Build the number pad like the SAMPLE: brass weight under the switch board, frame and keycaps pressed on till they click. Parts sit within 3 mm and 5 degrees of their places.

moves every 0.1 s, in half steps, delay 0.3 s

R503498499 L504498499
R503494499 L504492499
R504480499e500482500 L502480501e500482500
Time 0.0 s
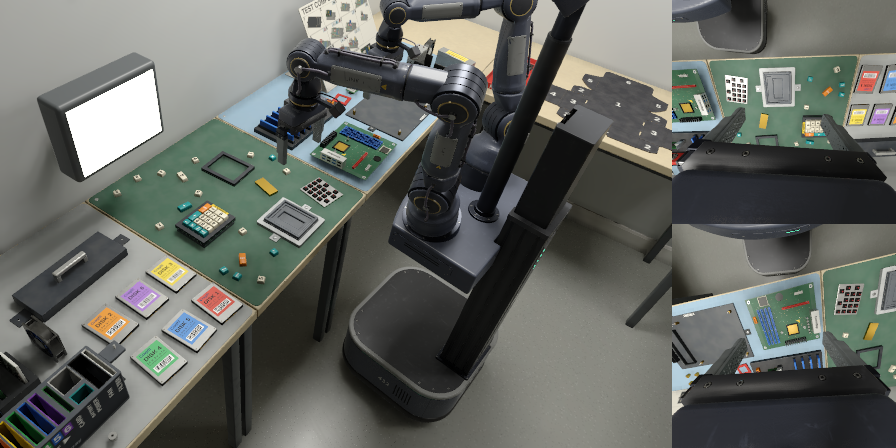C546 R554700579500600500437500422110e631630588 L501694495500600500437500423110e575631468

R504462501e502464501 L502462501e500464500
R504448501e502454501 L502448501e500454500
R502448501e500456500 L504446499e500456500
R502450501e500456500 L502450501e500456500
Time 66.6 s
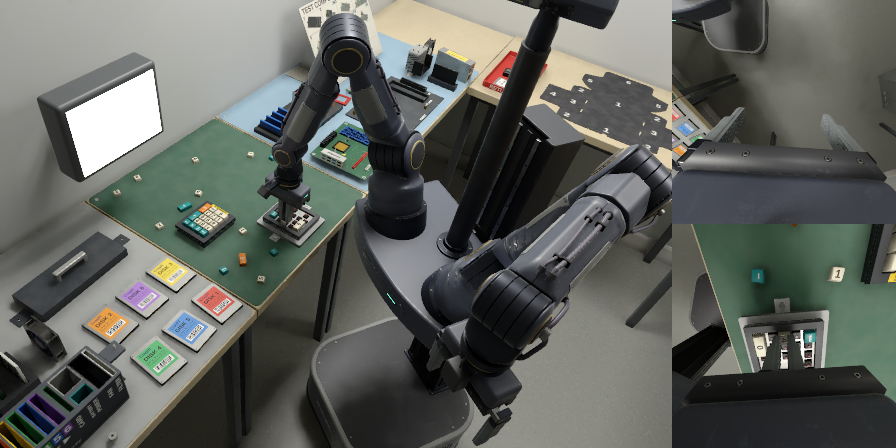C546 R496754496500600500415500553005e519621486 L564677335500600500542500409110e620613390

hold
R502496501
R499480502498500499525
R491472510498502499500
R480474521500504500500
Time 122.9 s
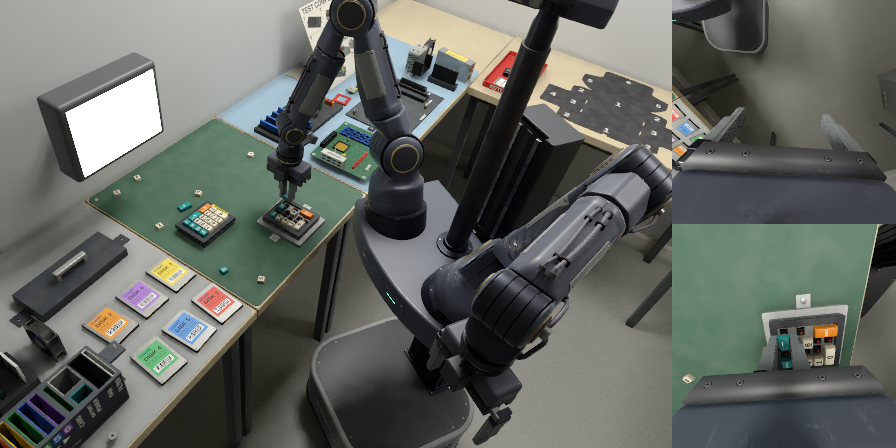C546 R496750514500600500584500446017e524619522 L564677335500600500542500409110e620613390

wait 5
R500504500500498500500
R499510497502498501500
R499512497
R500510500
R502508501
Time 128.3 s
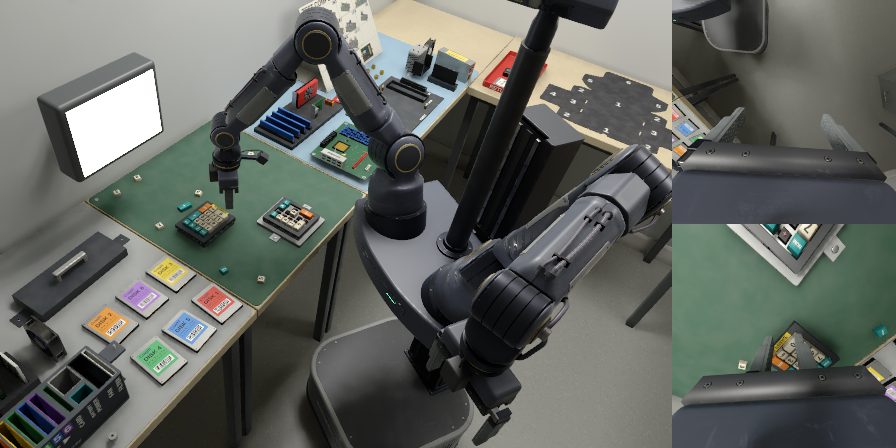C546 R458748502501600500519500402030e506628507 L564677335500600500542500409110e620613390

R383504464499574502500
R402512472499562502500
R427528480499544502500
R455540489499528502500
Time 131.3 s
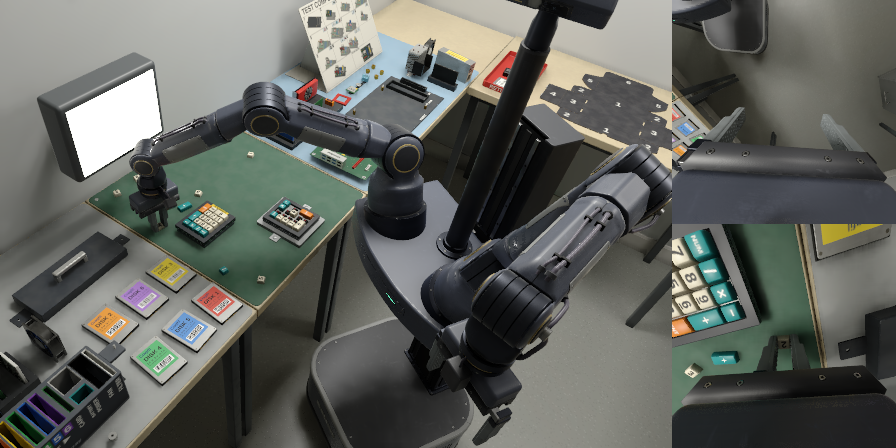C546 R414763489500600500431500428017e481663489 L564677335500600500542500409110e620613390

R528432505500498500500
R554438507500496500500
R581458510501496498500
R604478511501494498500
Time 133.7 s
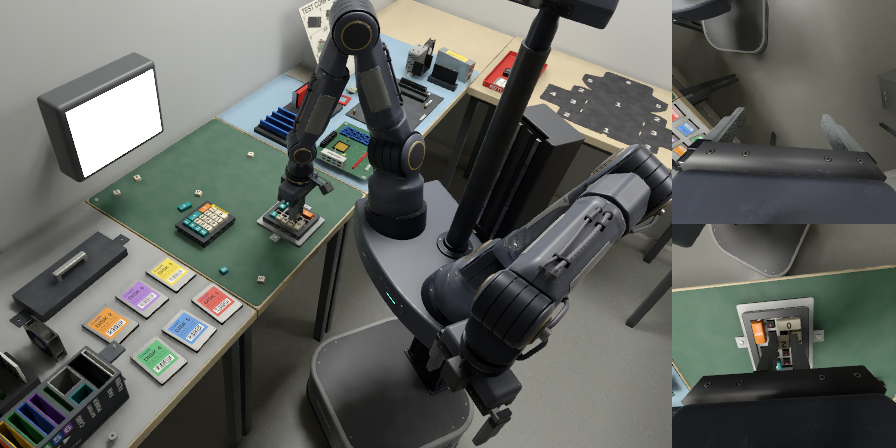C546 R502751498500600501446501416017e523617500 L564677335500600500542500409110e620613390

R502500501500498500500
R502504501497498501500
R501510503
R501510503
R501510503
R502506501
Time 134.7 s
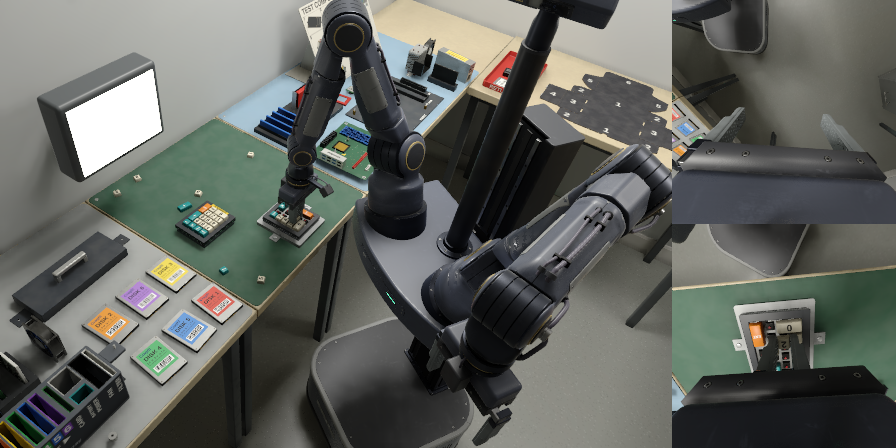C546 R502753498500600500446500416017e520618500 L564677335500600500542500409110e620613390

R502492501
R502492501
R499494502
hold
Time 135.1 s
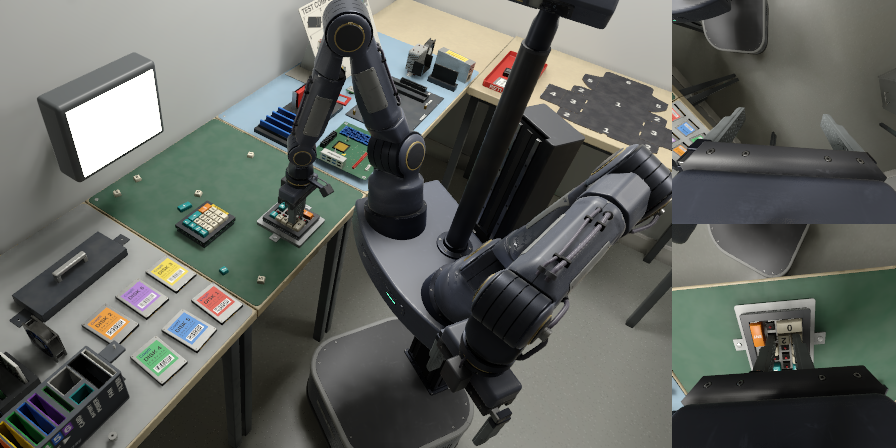C546 R503753498500600500447500415024e520618500 L564677335500600500542500409110e620613390

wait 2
R502500501500500500483
hold
R504504501
R503510503
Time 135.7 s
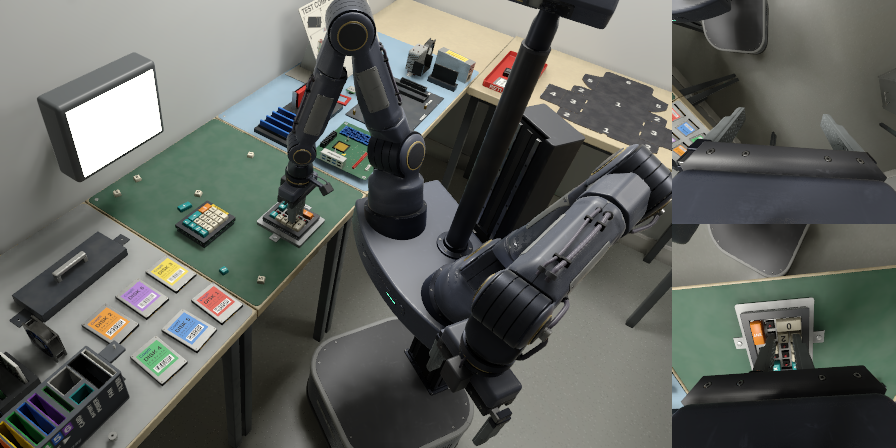C546 R502752498500600500446500416024e521618500 L564677335500600500542500409110e620613390

R501514503
R501516503
hold
hold
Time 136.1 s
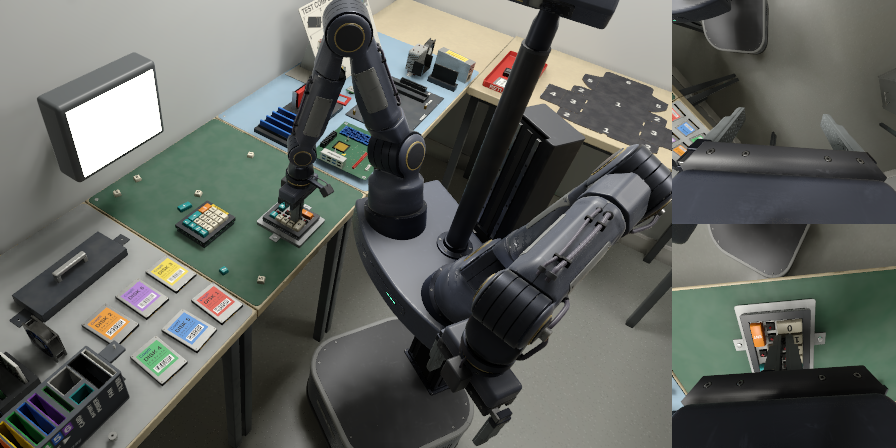C546 R503754498500600500447500415005e520618500 L564677335500600500542500409110e620613390

hold
R502496501
R499482502500498500525
R489474507502496501500
R474474515504492506500
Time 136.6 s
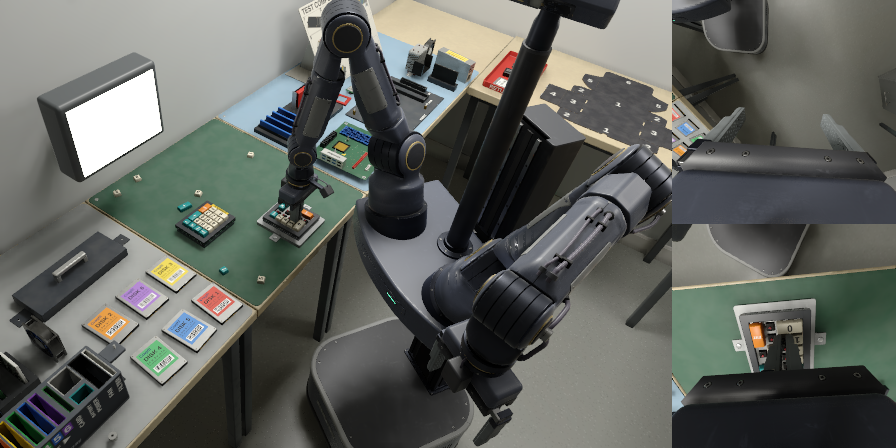C546 R503754498500600500447500416005e519619500 L564677335500600500542500409110e620613390

R450480526505482510500
R427486537508474515500
R404494548508468520500
R390498554509462524500
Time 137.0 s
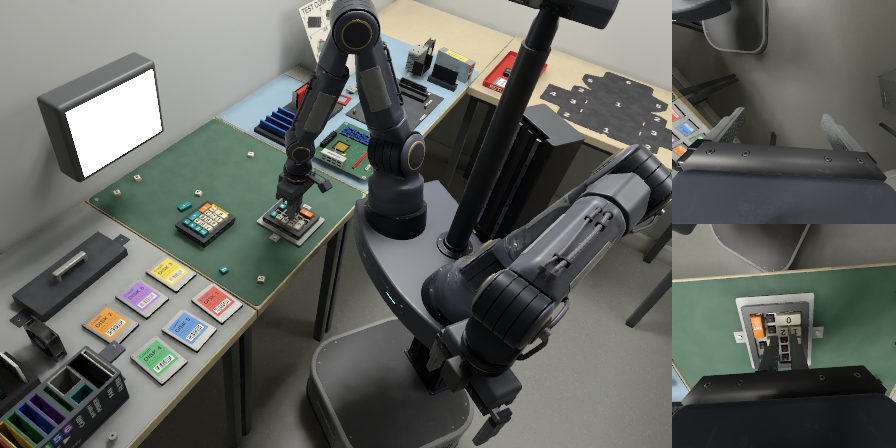C546 R500750499498600501449500414022e524616500 L564677335500600500542500409110e620613390

R387498556506462525500
R387498556506462527500
R386498557504462527500
R390498554502462526500
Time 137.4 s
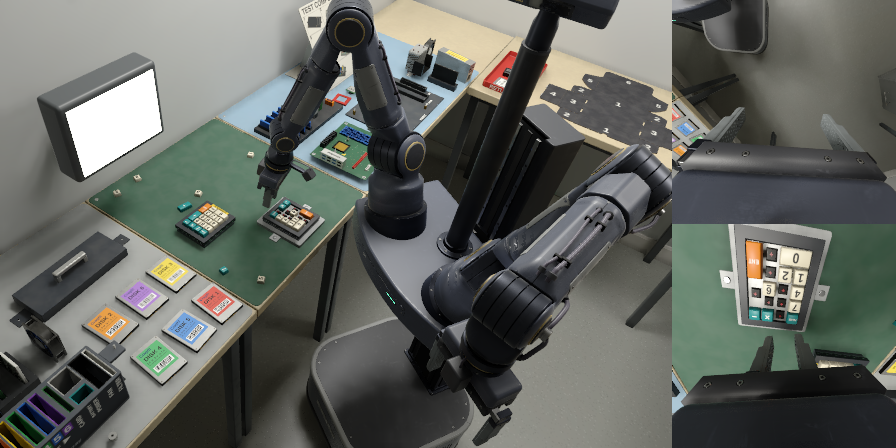C546 R481748508485599505470500405030e520618505 L564677335500600500542500409110e620613390

R395498552500464525500e478538592
R399498551498464525500e483544596
R400498547497464522500e488552601
R400498547495466522500e490562606
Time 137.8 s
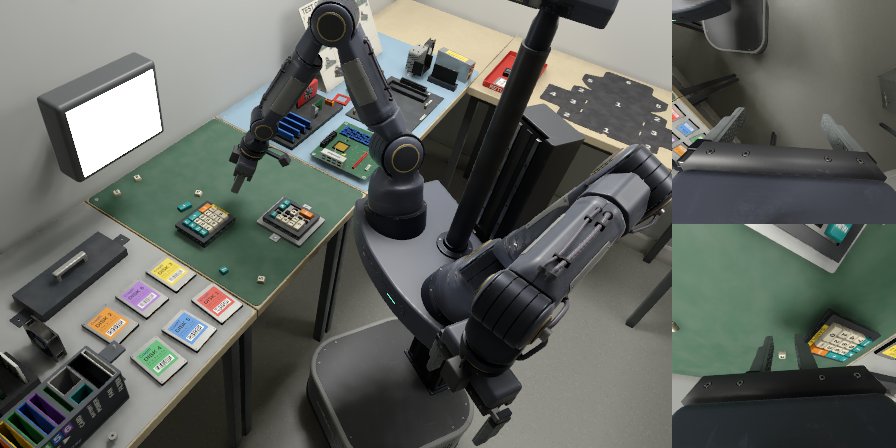C546 R457748520466594501497500400030e514624519 L564677335500600500542500409110e620613390

R398498547493466523500e495578612
R393498551492462525500e496598614
R395500550490462524500e492612601
R400506547489466522500
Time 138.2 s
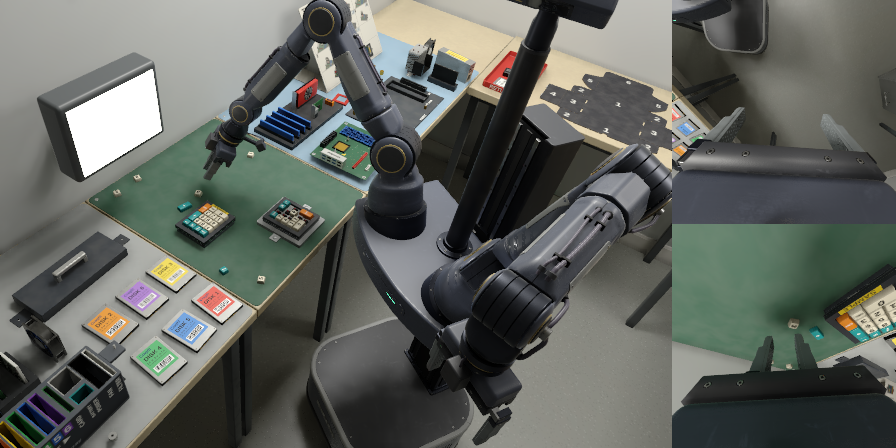C546 R436748530453588489523500403030e511634539 L564677335500600500542500409110e620613390

R418516538490472518500
R446532524492480512500
R463538505496490507500
R456528479497496503500
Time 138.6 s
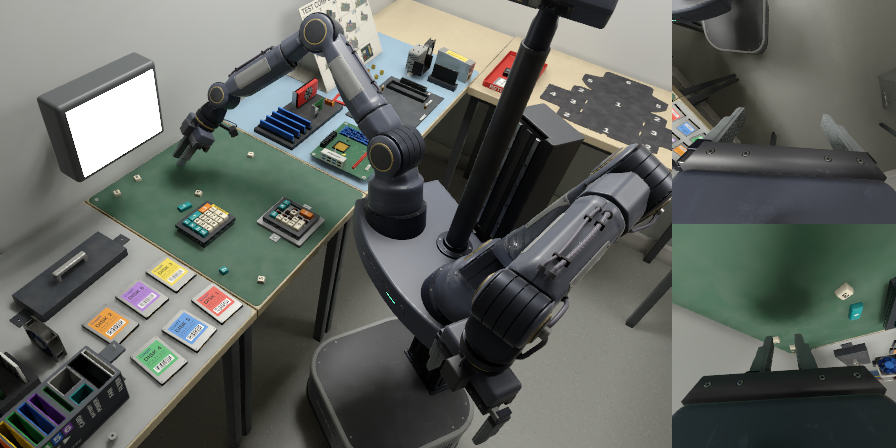C546 R414749541445578471547500412030e509656560 L564677336500600500542500409110e620613390

R444512459
R437502450
R436498452
R446498459
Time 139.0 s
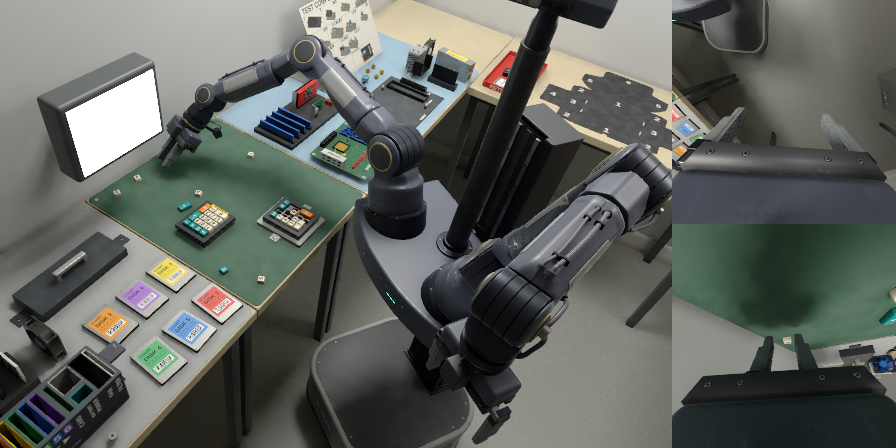C546 R404755545444574463555500417030e504672563 L564677336500600500542500409110e620613390

R463496473
R482496486
hold
hold
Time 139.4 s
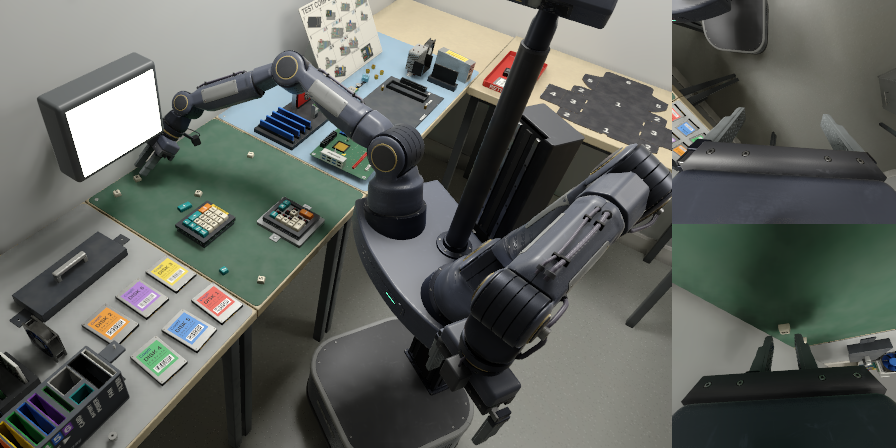C546 R390756535444573462555499417030e493678553 L563677336500600500542500409110e620613390

hold
hold
hold
hold
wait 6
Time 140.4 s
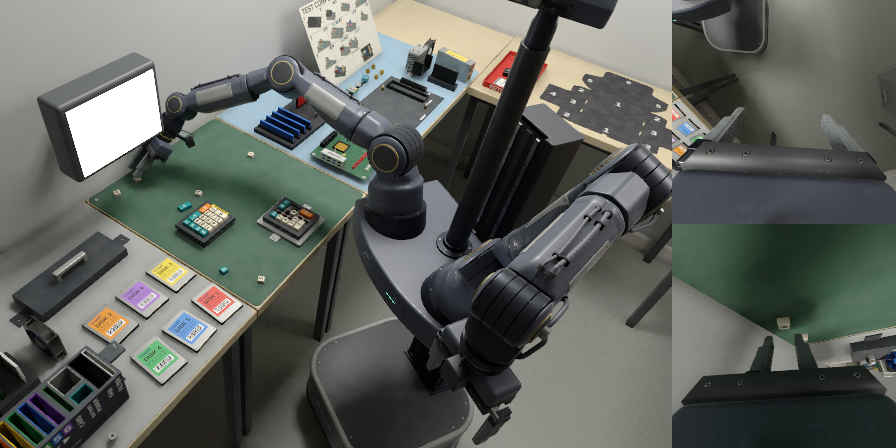C546 R387756533444573462555500417030e491680551 L564677336500600500542500409110e620613390

R503508497499500502500
R501518496
R501524496
R501518498
R503512499
R503506499
hold
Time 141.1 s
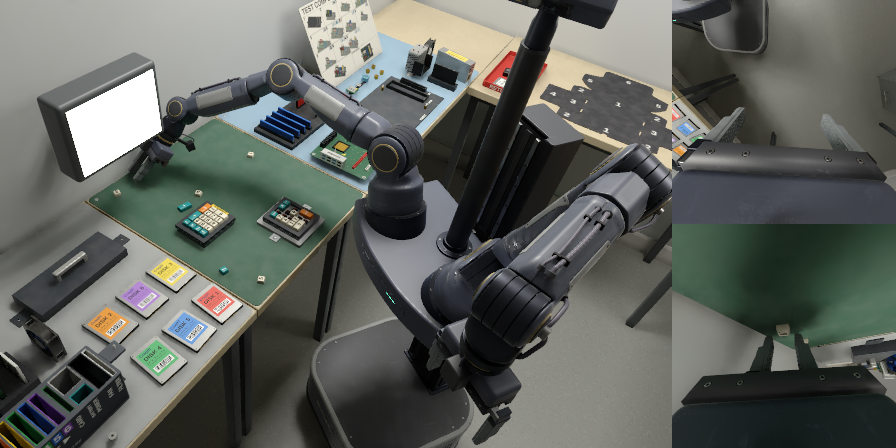C546 R387759532443573462555500417030e491682551 L564677336500600500542500409110e620613390

R502498501
R502498501502500501483
hold
hold
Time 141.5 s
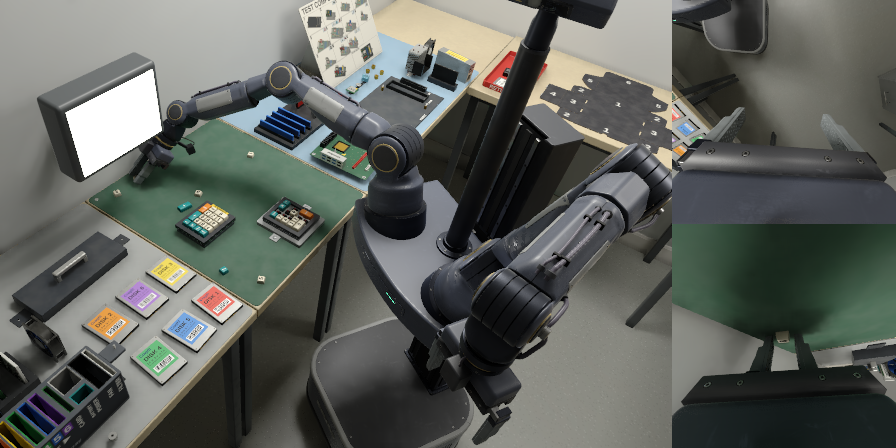C546 R387762532443573462555500417030e491684551 L564677336500600500542500409110e620613390

hold
hold
hold
R502496501
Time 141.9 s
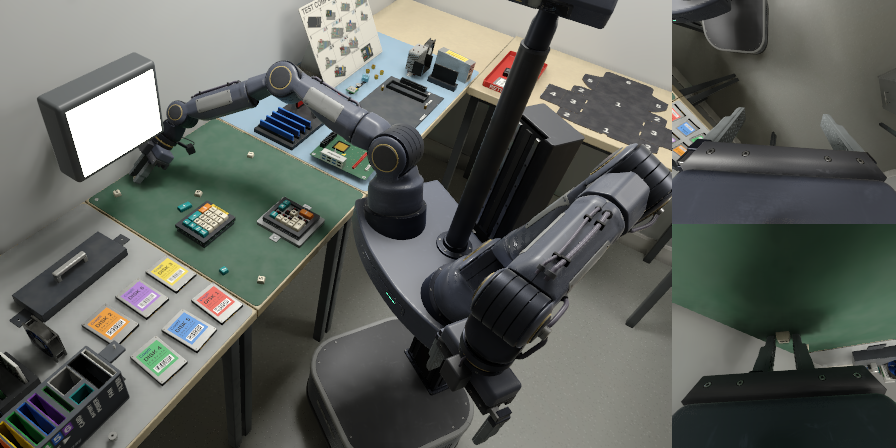C546 R387762532443573463555501417018e491683551 L564677336500600500542500409110e620613390

R504488501500500500495
R510480503
R527480513
R547484524
R567488534
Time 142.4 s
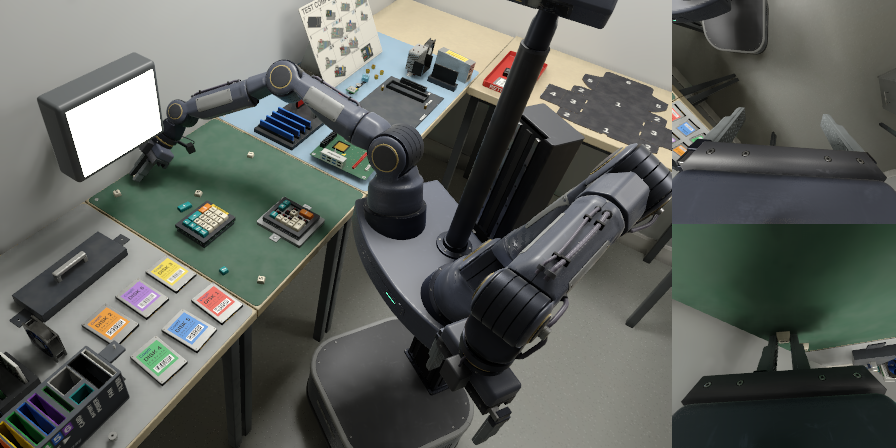C546 R387761532443573463555501417017e491683551 L564677336500600500542500409110e620613390

R579494541
R584498545
R585500543
R572504536
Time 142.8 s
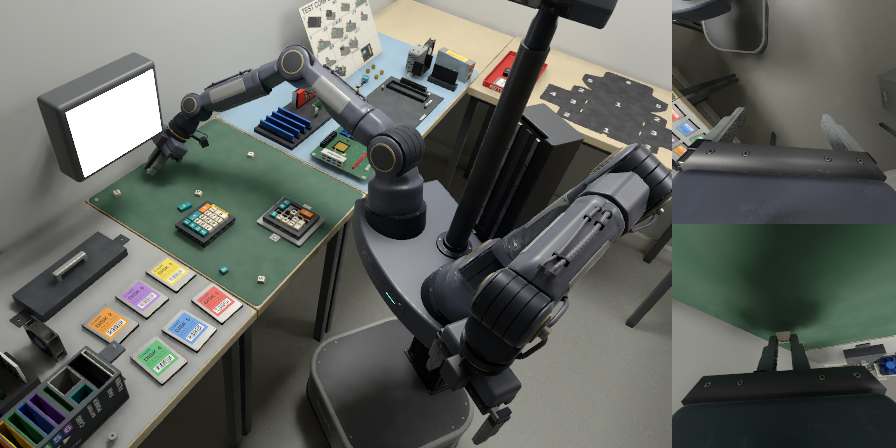C546 R398758538443573463555501416017e498676558 L564677336500600500542500409110e620613390

R554510528
R533514515
R518514508
R508510502
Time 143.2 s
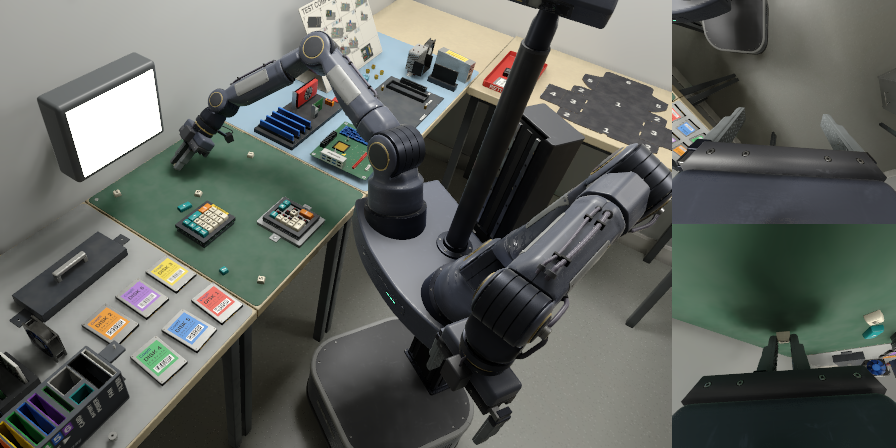C546 R414758546443573463555501417017e510670568 L564677336500600500542500409110e620613390

R504506501500500500513
hold
hold
hold
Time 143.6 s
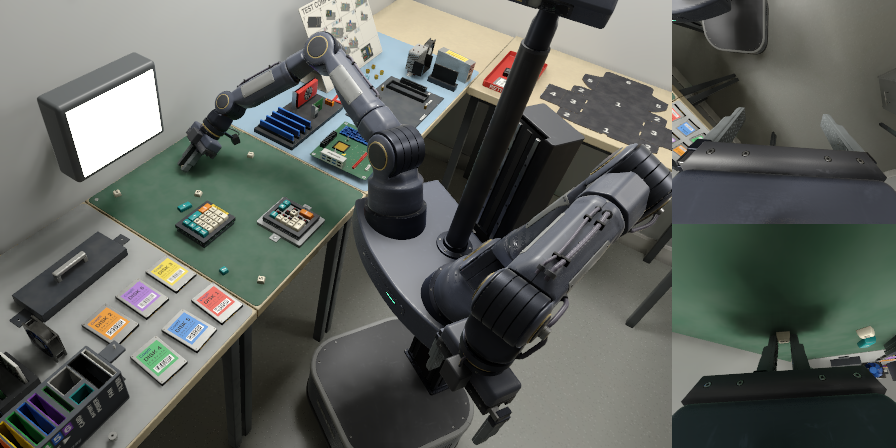C546 R417761548443573462555500417017e514671570 L564677336500600500542500409110e620613390

hold
hold
R503476499
R503456499501500496500
R503462499513500479500
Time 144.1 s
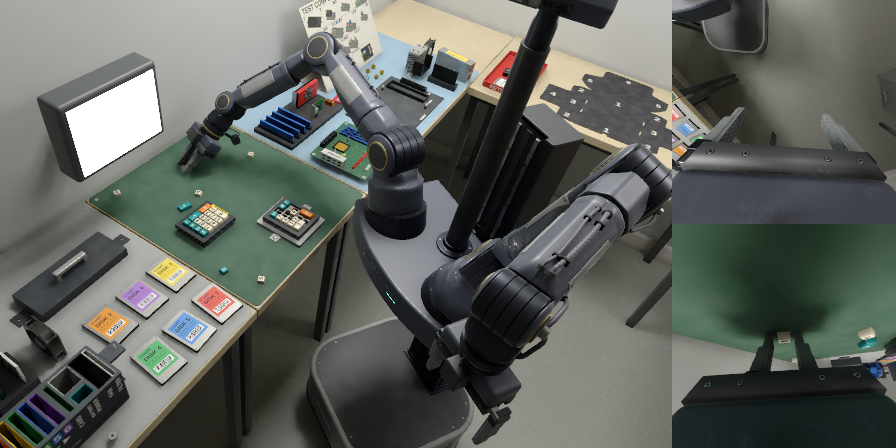C546 R417762548443573463555500417030e514672570 L564677336500600500542500409110e620613390

R504486499528500461500
R506496502540500444500
R508496507547500433500
R506492506543502438500
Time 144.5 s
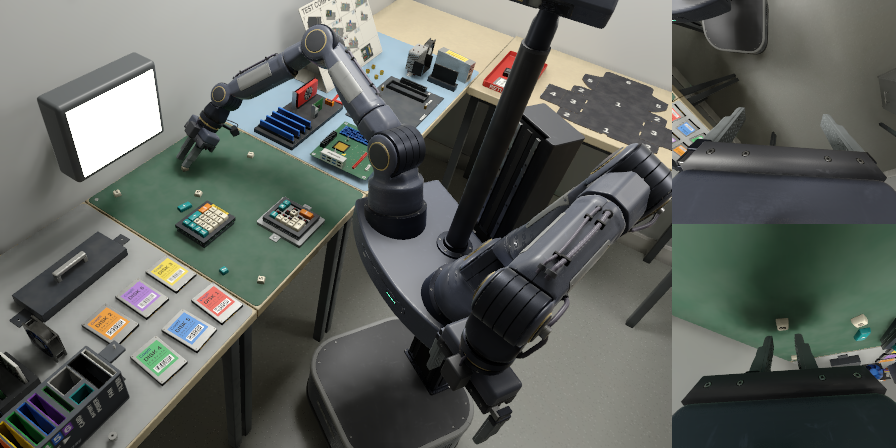C546 R417756548451580467556500417030e511664566 L564677336500600500542500409110e620613390

R505494504535502451500
R505496504522502471500
R504498501510500489500
hold
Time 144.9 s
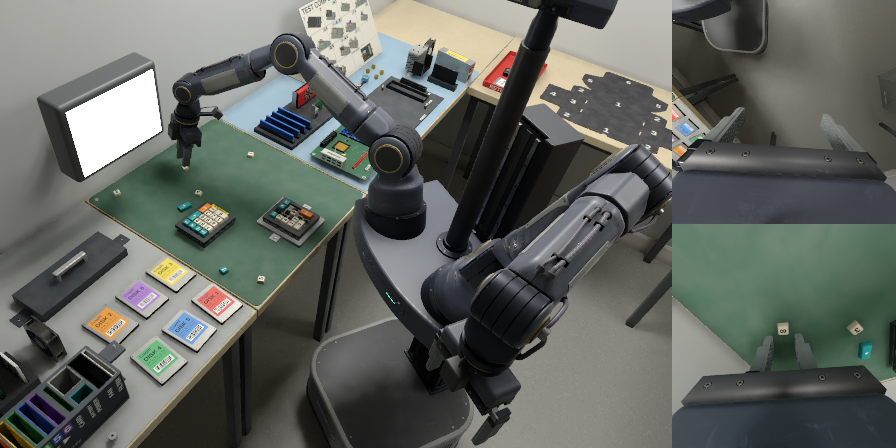C546 R418756548486599491555500417030e494659543 L563677335500600500542500409110e620613390

hold
hold
hold
hold
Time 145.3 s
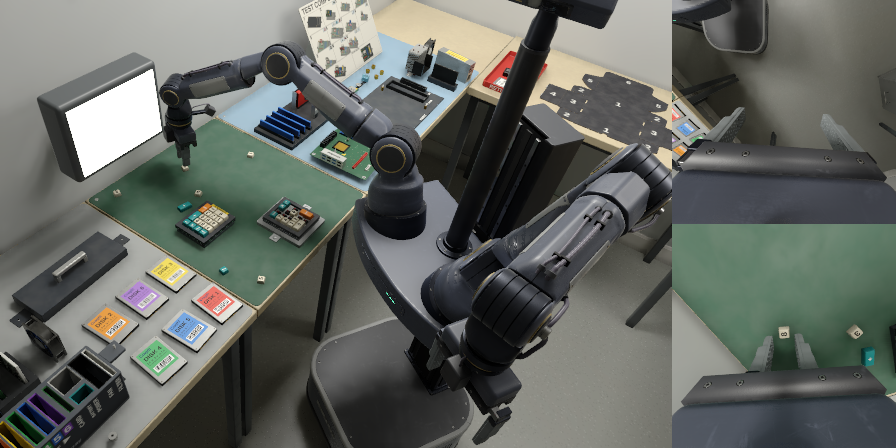C546 R419755549500600500555501416030e489662537 L564677336500600500542500409110e620613390

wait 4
R504512501500502500500
R504526501
R504534501499502497500
R502528501
R503520499
R503510499502500501482
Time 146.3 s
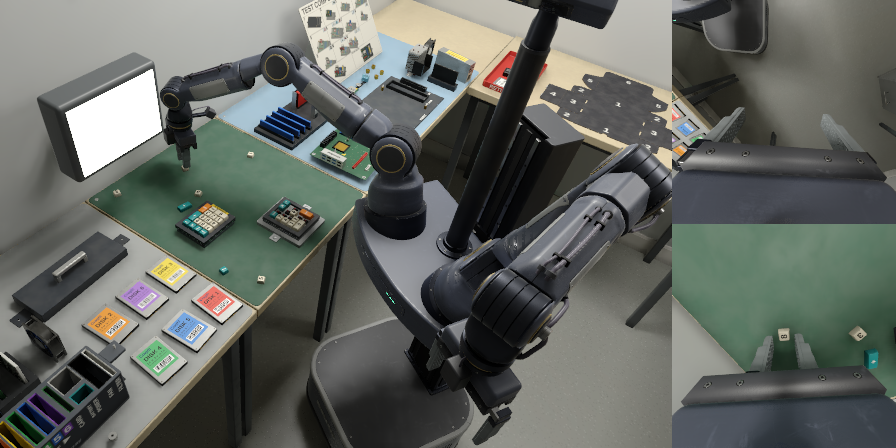C546 R419758549500600500554500416030e488664537 L564677336500600500542500409110e620613390

hold
hold
hold
hold
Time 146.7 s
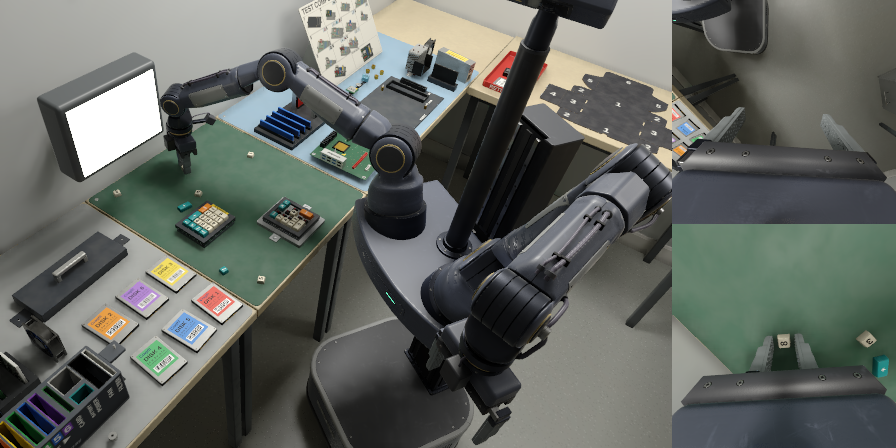C546 R419763549501600500554500416030e487667537 L564677336500600500542500409110e620613390

hold
R502496501
R502486501
R504470499
R513448494
R526432485500496500500
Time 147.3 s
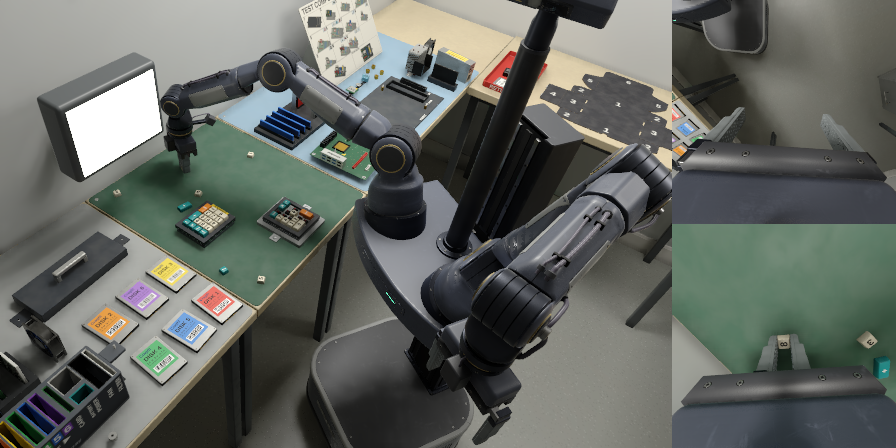C546 R419763549501600500554500416017e487667537 L564677336500600500542500409110e620613390

R549436472500492500500
R573456459498488499500
R588478449498486499500
R599492442500484500500
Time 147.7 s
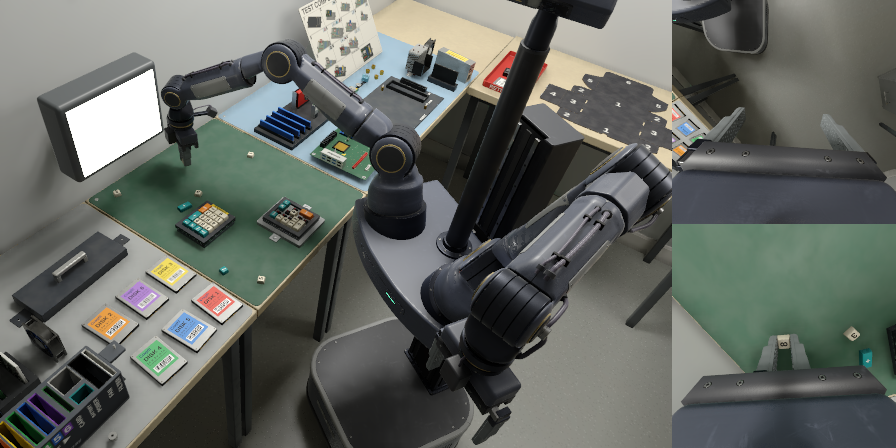C546 R421754548500600501555500416017e490659537 L564677336500600500542500409110e620613390

R607500438500484500500
R607500438499484497500e550446495
R607500438499482497500
R606500440501482498500
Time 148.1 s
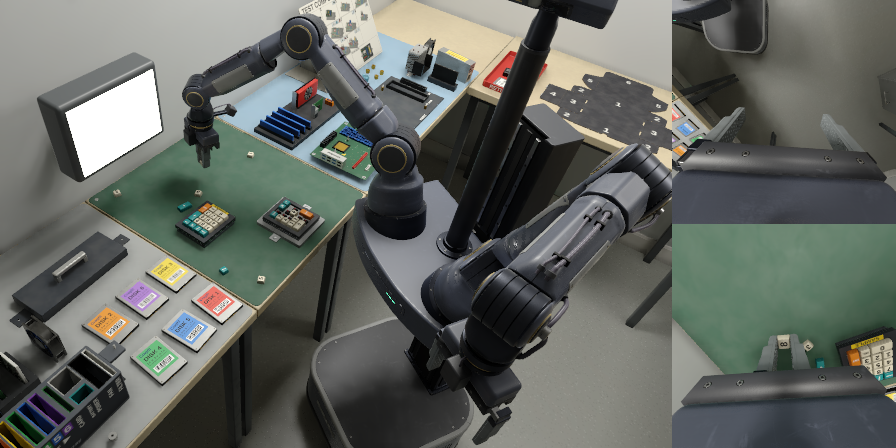C546 R438748537500600500563501422017e501642535 L564677336500600500542500409110e620613390

R606500440500482500500
R607498438500484500500
R607498438499484497500
R604500439499482497500
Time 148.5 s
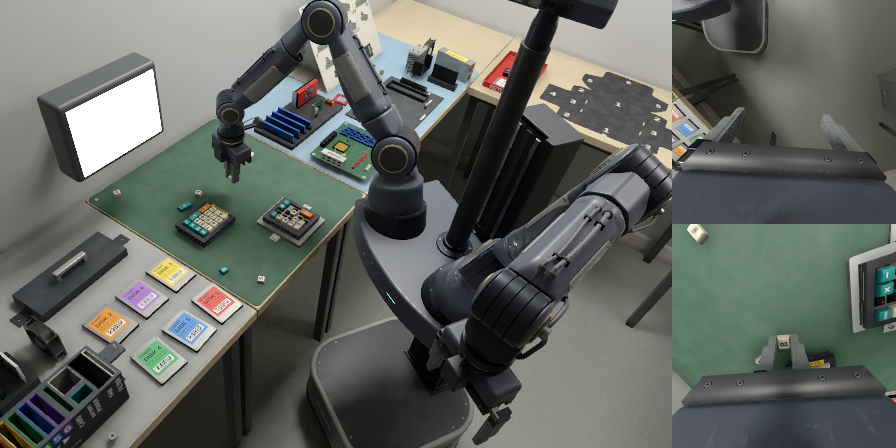C546 R460748524500600500572500430017e511631533 L564677336500600500542500409110e620613390

R593502446498484499500
R580504455500488500500
R557506468500492500500
R538508479500494500500
